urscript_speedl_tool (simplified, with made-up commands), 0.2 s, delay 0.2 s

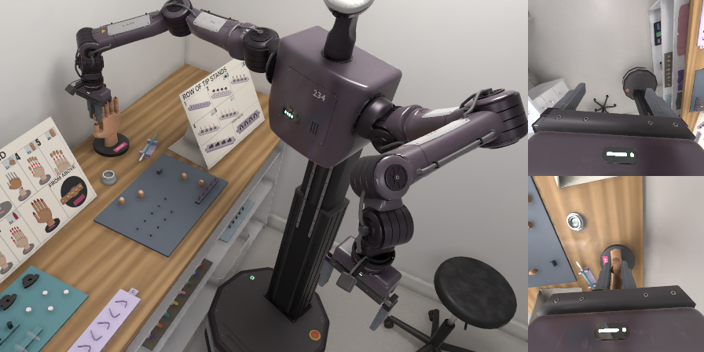R -420 1049 1379, 0 100 0, -88 0 47, 17. L 275 739 512, 0 100 0, -72 0 70, 110. Base. Camera 2064, 10 66 74, 99 -15 0

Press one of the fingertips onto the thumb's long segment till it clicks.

right: speedl(in_tool([0.002, -0.001, -0.002, 0.00, 0.00, 0.00]), a=5)
right: rq_move(255)
left: speedl(in_tool([0.000, 0.000, 0.000, 0.00, 0.00, 0.00]), a=5)
left: rq_move(0)
set_base([0.000, 0.000, 0.00])
